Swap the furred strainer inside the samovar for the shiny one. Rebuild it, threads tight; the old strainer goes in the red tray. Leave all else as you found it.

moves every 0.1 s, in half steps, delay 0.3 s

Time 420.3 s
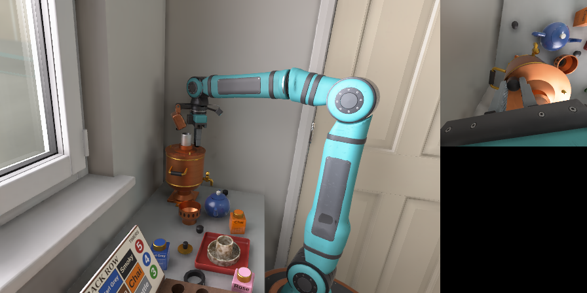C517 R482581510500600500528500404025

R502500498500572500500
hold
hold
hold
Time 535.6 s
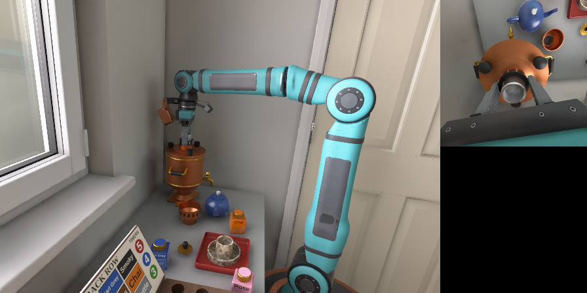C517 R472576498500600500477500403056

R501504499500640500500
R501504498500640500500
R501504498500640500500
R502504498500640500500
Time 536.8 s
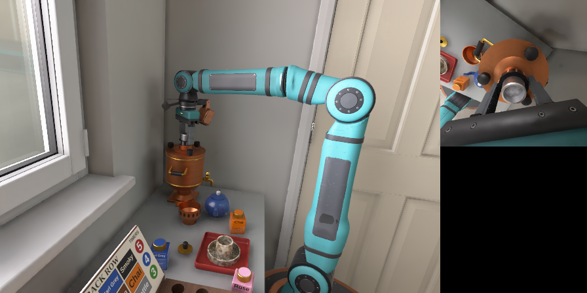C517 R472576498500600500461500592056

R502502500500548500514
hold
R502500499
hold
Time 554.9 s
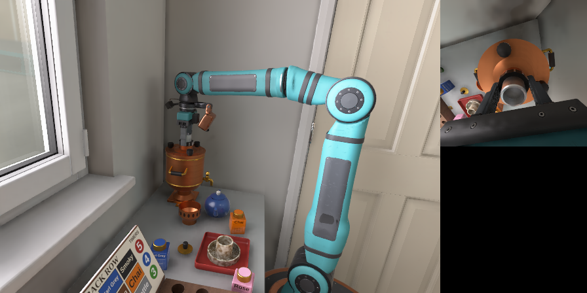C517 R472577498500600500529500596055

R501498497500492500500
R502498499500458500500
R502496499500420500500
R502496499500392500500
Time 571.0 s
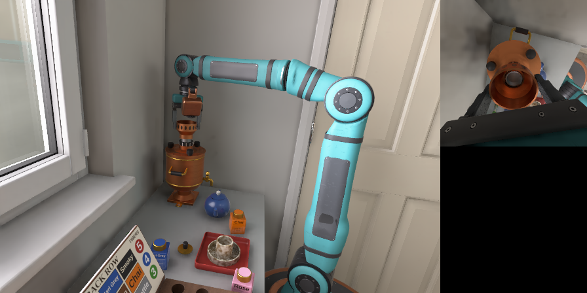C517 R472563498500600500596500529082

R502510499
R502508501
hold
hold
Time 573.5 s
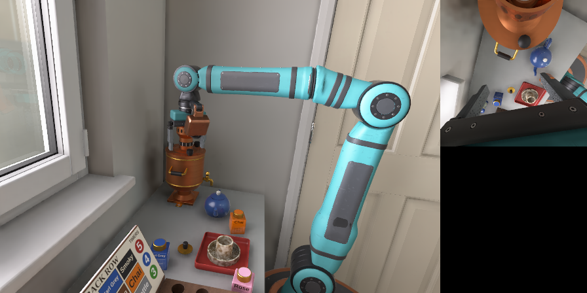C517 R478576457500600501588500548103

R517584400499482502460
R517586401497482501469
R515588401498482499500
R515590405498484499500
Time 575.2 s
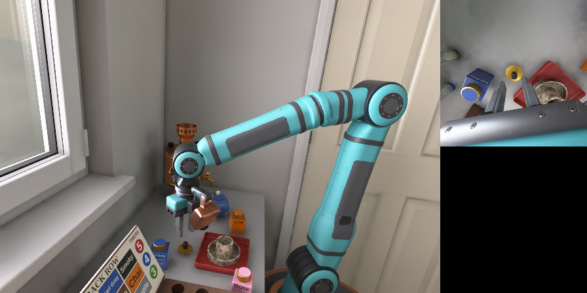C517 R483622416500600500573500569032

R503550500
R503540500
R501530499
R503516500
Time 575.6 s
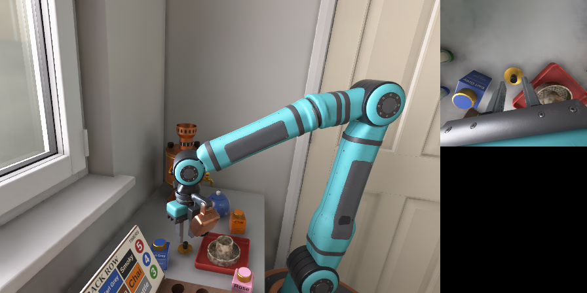C517 R484631416500600500573500569032

hold
hold
R503498500500500500468
hold
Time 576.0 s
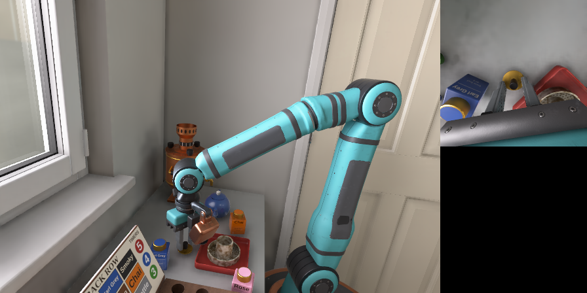C517 R484634416500600500573500569032

hold
hold
hold
hold
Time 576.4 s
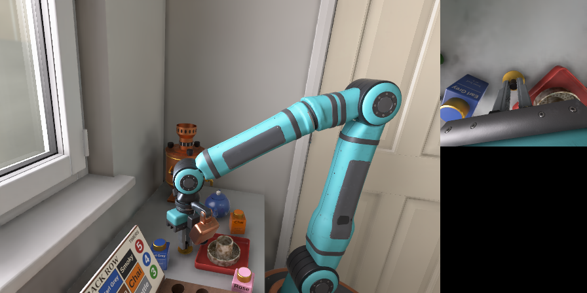C517 R484634416500600500573500569014

R501476501
R501452501
R500416506500502500500
R500392511500506500500
R498376523500508500500
R497372536500510500500
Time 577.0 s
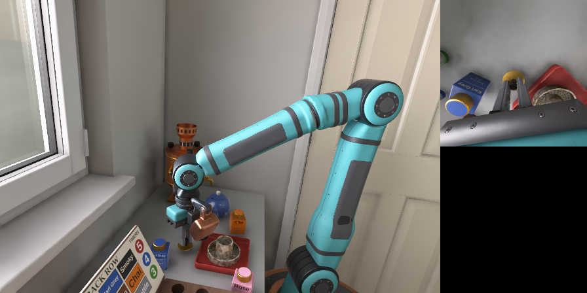C517 R484627416500600500573500568014

R496374547500510500500
R494376556502512501500
R491382566502512501500
R491386575502514501500
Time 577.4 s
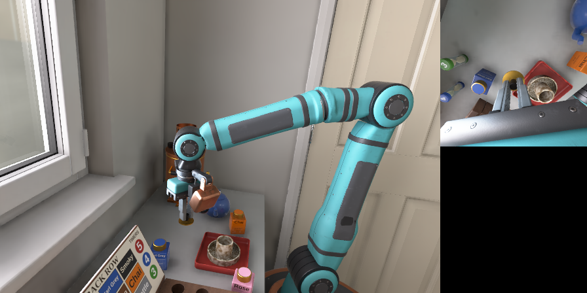C517 R483606422500600499577500564014

R492392582500514500500
R490398587501516498500
R488402592501516498500
R487406597503516499500
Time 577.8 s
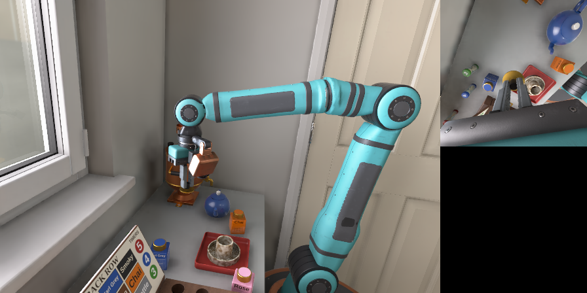C517 R481586434500600499581501558014

R487410601502514501500
R487416605502514501500
R487418606503514499500
R485420609503514499500
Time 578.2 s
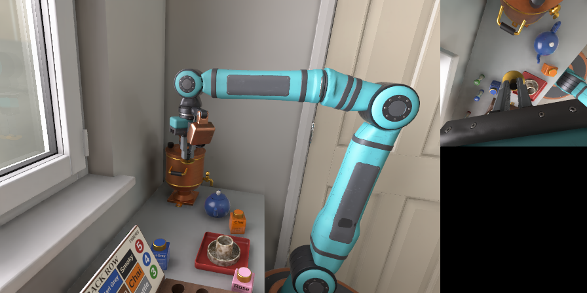C517 R479569451500600499586500550014

R485424610503514499500
R485428614500514500500
R486434617500512500500
R484444618502512501500
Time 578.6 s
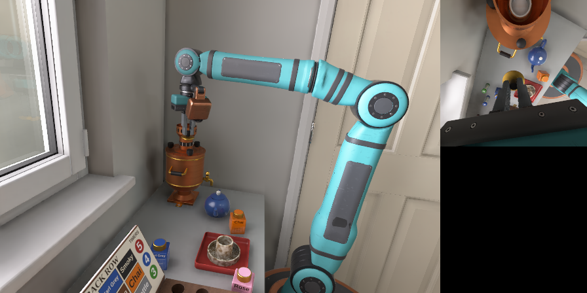C517 R476555469500600500590500543014

R486470609503510499500
R488498592503508499500
R492534564
R497562537
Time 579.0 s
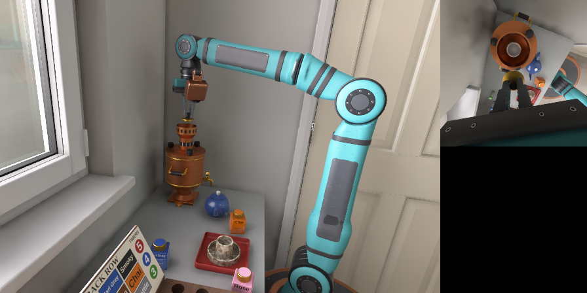C517 R473545489500600499593500536014

R501572515502502501500
R501566503
R501542498
R501520498
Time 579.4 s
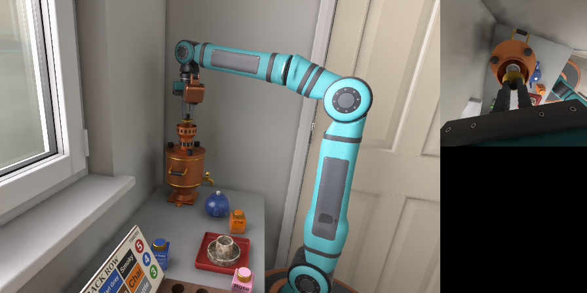C517 R472556498500600500594500534014

hold
hold
hold
hold
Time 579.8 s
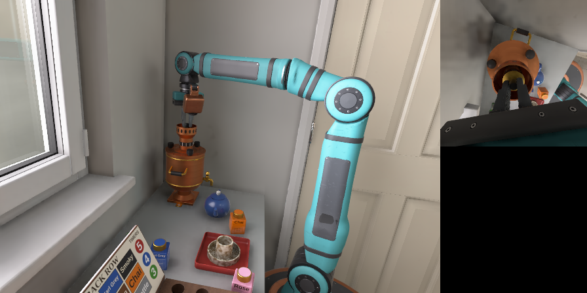C517 R472560498500600500594500534014

R500500500
R500504500
R500506500
R501508498
R503508499
R503510499
R503510499
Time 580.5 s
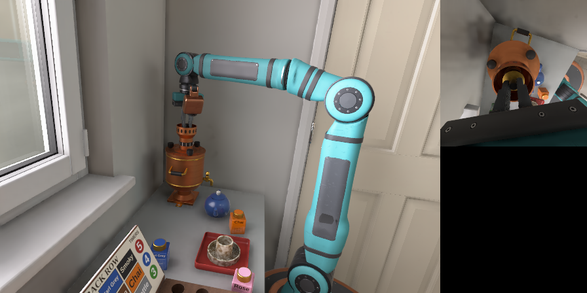C517 R472561498500600500594500534014

R503510499
R503510499
hold
R502502501
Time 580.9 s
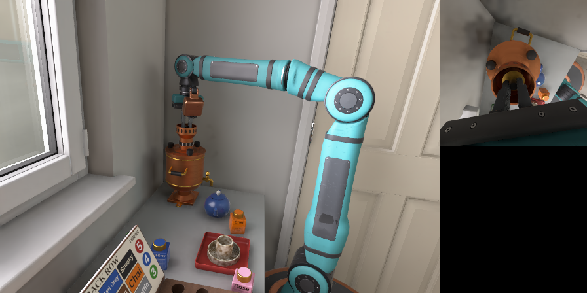C517 R472563498500600500594500534014

hold
hold
hold
R501500498500500500518
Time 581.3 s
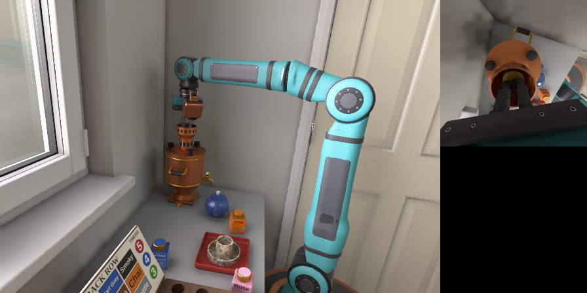C517 R472564498500600500594500534014

hold
hold
hold
R503482499
R503456499
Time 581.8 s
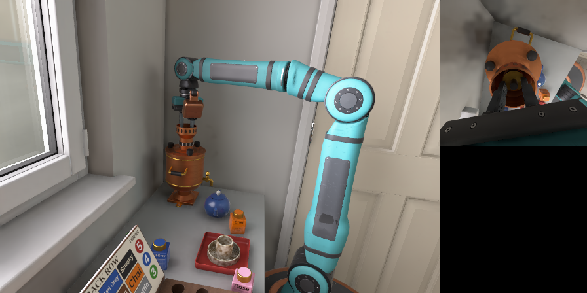C517 R472564498500600500594500534032

R506432496500502500500
R513420492500504500500
R528430482500508500500
R545454469500510500500
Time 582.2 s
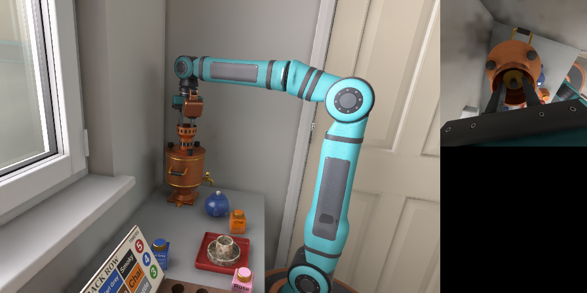C517 R472560498500600500594500534032

R563488456500516500500
R579520443500520500500
R587544438500524500500
R588560438500528500500
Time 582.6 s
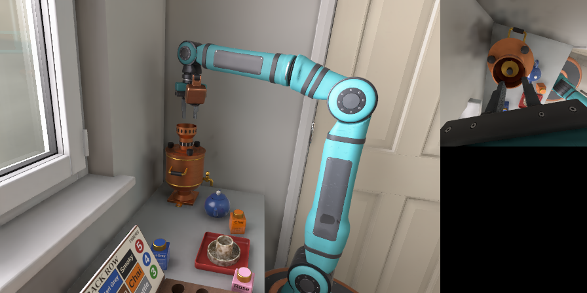C517 R478550493500600500596500528032

R582574442500530500500
R576584448500530500500
R566594456498530500500
R555602462498530502500
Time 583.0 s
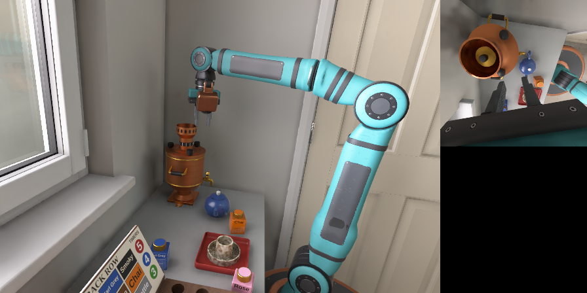C517 R491558484500600500599500515032

R545610467500530500500
R536616473500528500500
R529618480500526500540
R521620486500524500540
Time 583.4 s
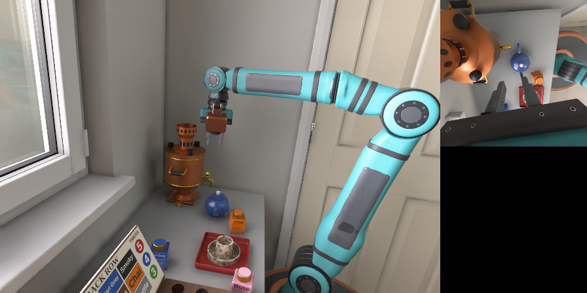C517 R502575477500600500600500496032

R515612490500520500540
R509602492500516500540
R505576497500510502531
R503542497
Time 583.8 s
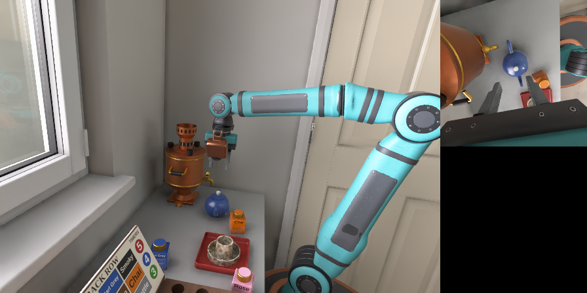C517 R507596473500600500598500480071

hold
hold
hold
hold
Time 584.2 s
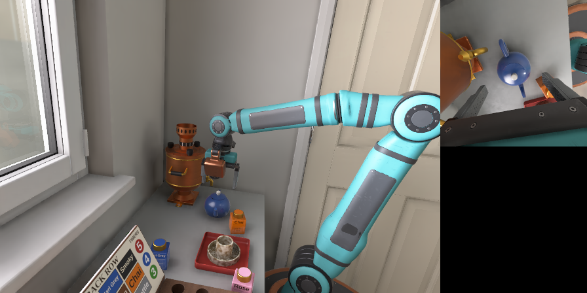C517 R507609473500600500597500475109

hold
R502516499
R502536499
R502554499
R504562499
R502562499
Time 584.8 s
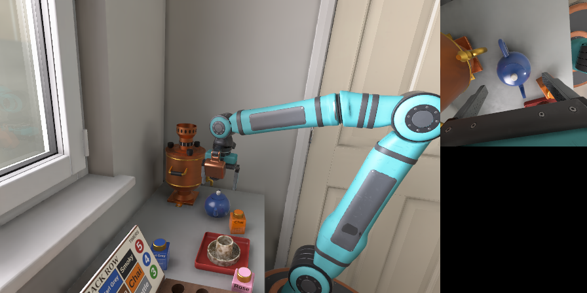C517 R507610473500600500597500475109

R502562499
R502560499
R502556499
R502546499
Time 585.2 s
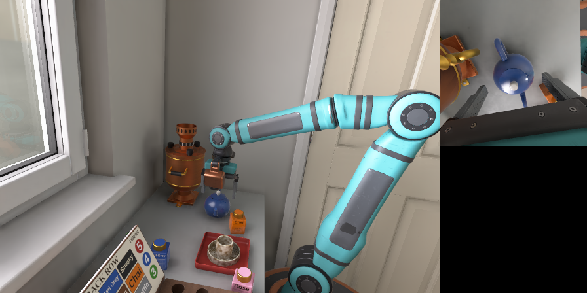C517 R508621473500600500597500475109

R502534499
R502518499
hold
hold
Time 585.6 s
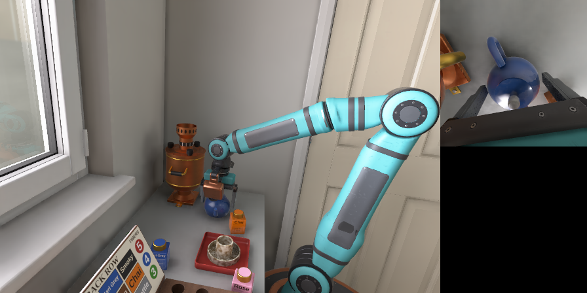C517 R508631473500600500597500475109

R501498498500500500460
R501500498500500500460
R501500498500500500490
R502500499500500500490
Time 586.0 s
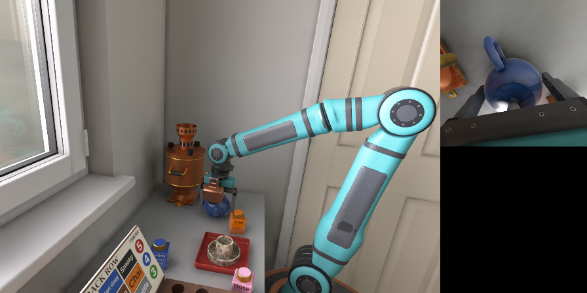C517 R508632473500600500597500475104

R502500499500500500490
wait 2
R502478499
R502454499
R500422500
R500398500500502500500
R500384500
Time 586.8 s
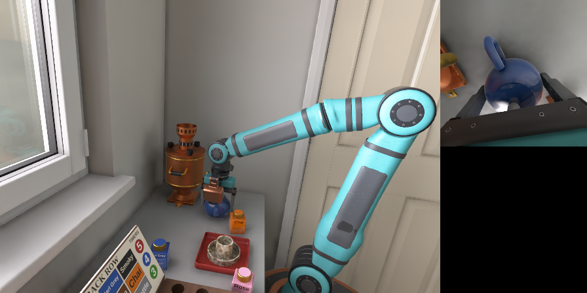C517 R508631473500600500597500475104

R502380499
R500380500500502500500
R498380501
R496380501500504500500
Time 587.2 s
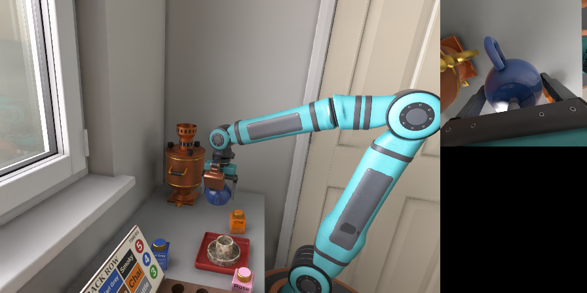C517 R508612473500600500597500474104

R495380504
R491382507
R488382510500502500500
R482384511
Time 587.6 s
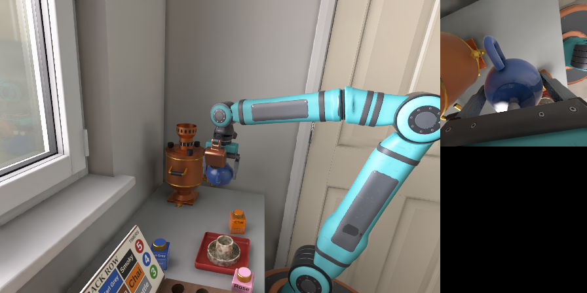C517 R507594473500600500596500473104

R479384514500504500500
R472386519
R466390525500504500500
R456396533
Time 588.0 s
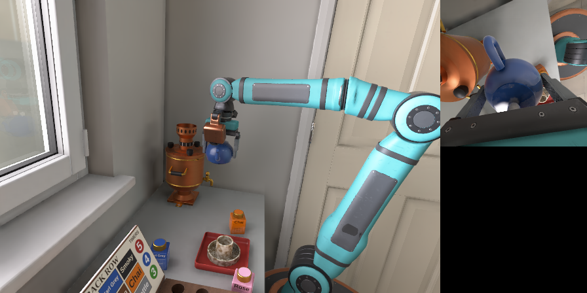C517 R505573475500600500596500471104

R449404537
R437416545500502500500
R429432552
R418452560500504500500
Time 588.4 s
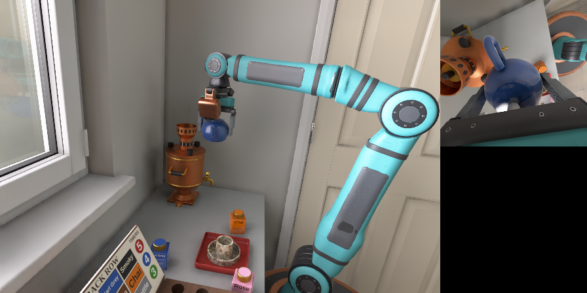C517 R497553481500600500595500470104

R413472562
R415492560
R425510553
R451528536
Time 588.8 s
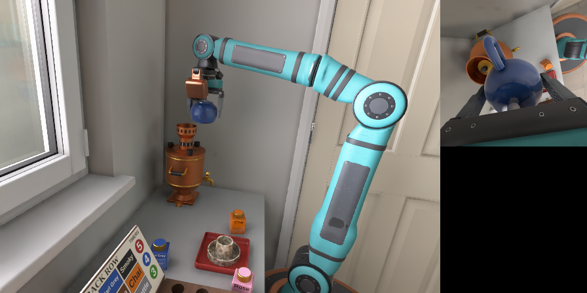C517 R485544489500600499595500468104

R475538519
R493530504
R500514500
hold
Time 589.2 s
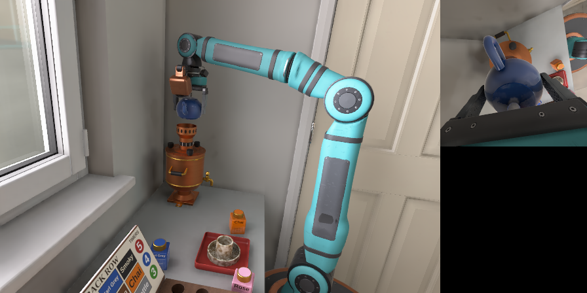C517 R472547498500600499595499468104

hold
hold
hold
R502498499
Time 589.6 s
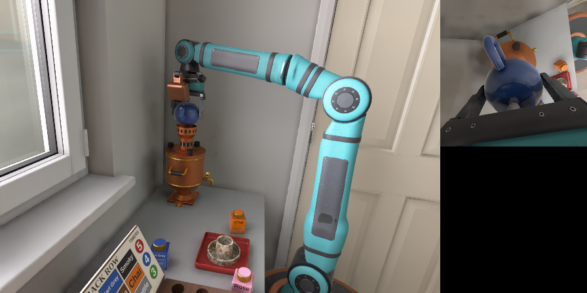C517 R472550498500600500595500468104

R502500499
R502504499
R501506497
R501508497
R502508499
R502508499
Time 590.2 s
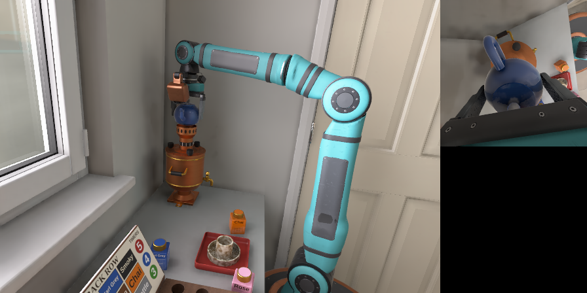C517 R472551498500600500595500468104

R502508499
R502508499
R502508499
hold
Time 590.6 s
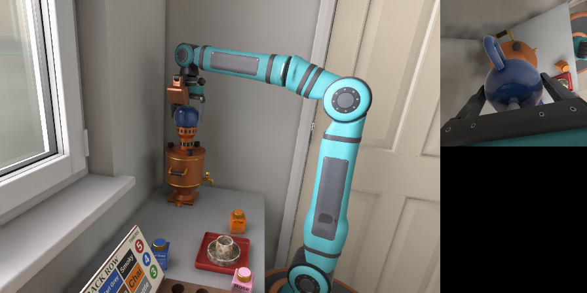C517 R472553498500600500595500468104

hold
hold
R504500499500502500510
hold
